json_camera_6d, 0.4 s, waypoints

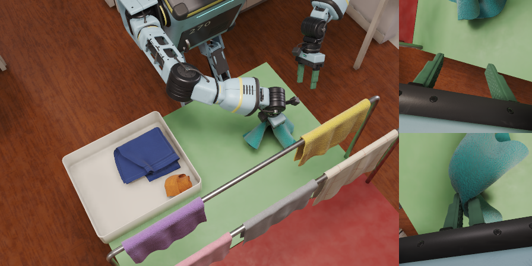R 254 -47 1684, 4 29 96, 51 82 -27, 10. L 407 -192 1728, -3 91 42, -44 -39 81, 70. Base. Camera 2372, -4 -49 -87
{"right": {"position": [0.254, -0.047, 1.684], "rotation": [0.861, -0.495, 0.117, 0.508, 0.818, -0.270], "gripper": 0.010}, "left": {"position": [0.407, -0.192, 1.728], "rotation": [-0.898, 0.164, -0.407, -0.438, -0.392, 0.809], "gripper": 0.070}, "base": [0.000, 0.000, 0.000]}

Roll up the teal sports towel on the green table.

{"right": {"position": [0.236, -0.063, 1.664], "rotation": [0.861, -0.470, 0.193, 0.507, 0.772, -0.384], "gripper": 0.007}, "left": {"position": [0.421, -0.205, 1.713], "rotation": [-0.851, 0.114, -0.513, -0.484, -0.550, 0.681], "gripper": 0.070}, "base": [0.000, 0.000, 0.000]}
